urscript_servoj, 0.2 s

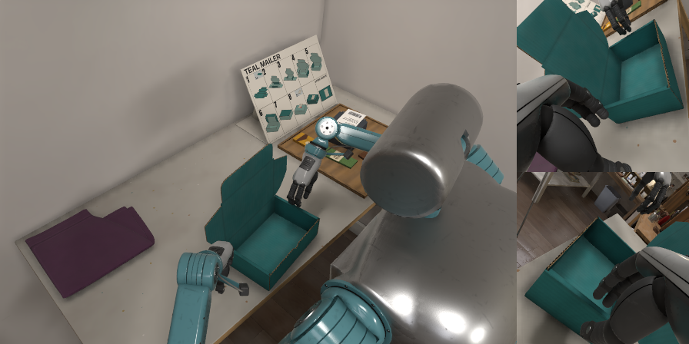R joints 41 44 -35 92 93 -82 -66, 440 -212 918, -1 10 -99, -6 99 10, 30, tips 15 24 124, 21 69 125, 4 70 125. L joints 28 48 -29 132 60 -72 -1, 389 154 974, 5 -7 -100, -58 81 -8, 60, tips 15 -9 124, 21 -84 125, 4 -84 125. Torso joints 345. Base. Camera -54 513 1818, 50 -54 -67, -73 -68 0
servoj([0.7075, 0.7689, -0.6097, 1.6137, 1.6256, -1.4306, -1.1526]) # right
rq_move(175) # right
set_thumb([0.015, 0.024, 0.124]) # right
set_index([0.021, 0.069, 0.125]) # right
set_middle([0.004, 0.070, 0.125]) # right
servoj([0.4879, 0.8416, -0.5046, 2.3018, 1.0503, -1.2636, -0.0093]) # left
rq_move(95) # left
set_thumb([0.015, -0.009, 0.124]) # left
set_index([0.021, -0.084, 0.125]) # left
set_middle([0.004, -0.084, 0.125]) # left
set_torso([0.345])
set_base([0.000, 0.000, 0.0000])

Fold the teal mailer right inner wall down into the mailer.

servoj([0.6910, 0.7593, -0.6163, 1.5912, 1.6140, -1.4144, -1.1811]) # right
rq_move(96) # left
